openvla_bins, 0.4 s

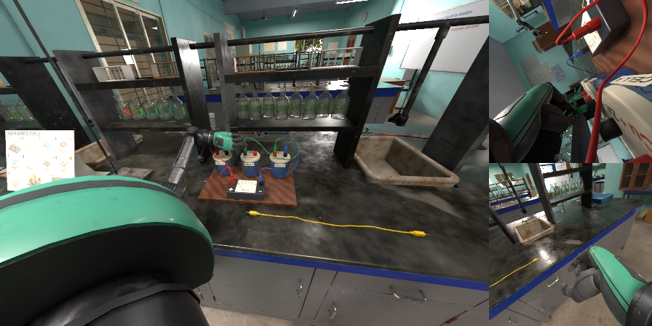R 513 227 69, -25 27 93, 90 -28 33, 16, tips 15 25 124, 15 69 126, 7 44 74, -10 40 66, -21 39 59. L 0 -84 728, 81 -13 57, -56 -41 72, 0, tips 12 -39 124, 18 -52 126, 7 -45 63, -10 -43 56, -22 -42 51. Base. Head 49 29. Camera 485, -6 -85 -53

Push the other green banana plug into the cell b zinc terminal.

128 128 128 128 128 128 43 128 128 128 128 128 128 128 128 128 128 128 128 128 128 128 128 126 126 128 128 128 49 127 150 132 124 100 132 127 129 136 128 129 132 128 130 134 128 128 128 128 128
